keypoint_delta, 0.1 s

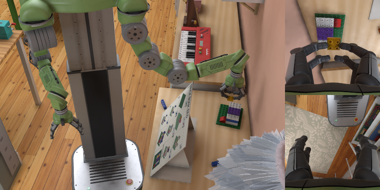R -405 1300 1134, 0 100 -1, 99 1 17, 126, tips 18 -74 147, 18 74 147, -18 74 147, -18 -74 147. L 446 1253 1326, 0 100 0, -95 0 30, 25, tips 18 23 130, 18 -18 130, -18 -13 128, -18 13 128. Base. Camera 2109, -1 68 73, 100 2 0

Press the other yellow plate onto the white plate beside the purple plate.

R500500500t500500500r500500500 L515516507515500495486500504t500497499i500505498m500500500r500500500 B500500500
